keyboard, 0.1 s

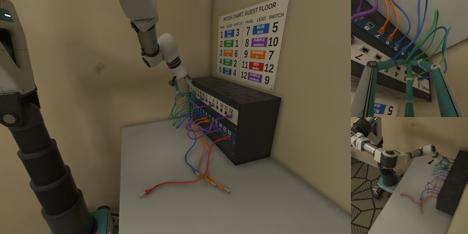R 68 250 822, 37 85 39, -54 -14 83, 6, tips 0 -20 198, 7 0 201, -1 -1 199. Base. Camera 1262, -3 40 92, 100 6 0

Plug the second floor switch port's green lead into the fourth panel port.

> a18 r3 s5 i1 e2 l1 z13
